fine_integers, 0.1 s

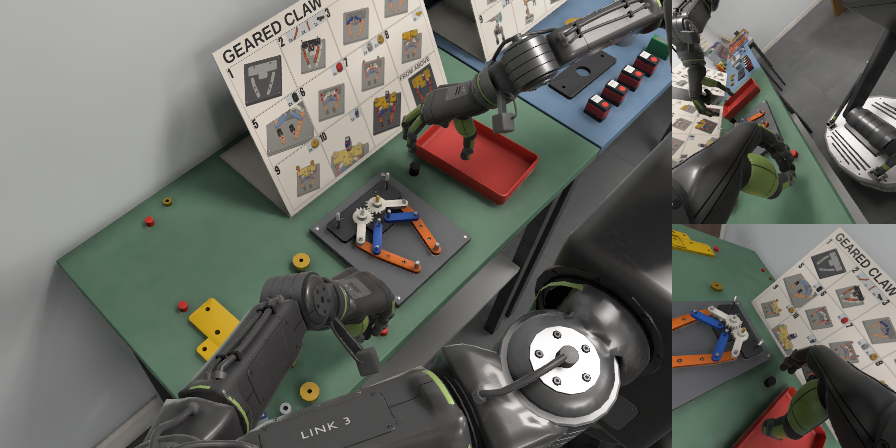R 419 -148 78, -1 0 -100, 87 49 -1, 74, tips 15 2 124, 23 89 126, 6 93 125, -10 40 66, -21 39 60. L 279 171 52, -1 0 -100, 3 100 0, 10, tips 15 -35 124, 24 -58 125, 7 -60 125, -9 -41 57, -21 -41 52. Base. Camera 16 492 915, 40 -40 -82, -70 -71 0
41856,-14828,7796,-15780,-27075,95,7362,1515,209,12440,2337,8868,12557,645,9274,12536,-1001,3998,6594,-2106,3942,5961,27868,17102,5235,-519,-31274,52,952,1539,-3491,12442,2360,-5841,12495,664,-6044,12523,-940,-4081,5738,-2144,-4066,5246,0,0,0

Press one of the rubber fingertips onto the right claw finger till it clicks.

41881,-14848,7746,-15777,-27067,93,5169,1515,1509,12440,2337,7768,12557,645,8074,12536,-1005,3975,6620,-2079,3945,5972,28384,13895,7250,-2705,-31216,141,0,1590,-4675,12019,2258,-5333,12324,607,-5431,12304,-1041,-4171,5659,-2141,-4157,5062,-9,-18,-2
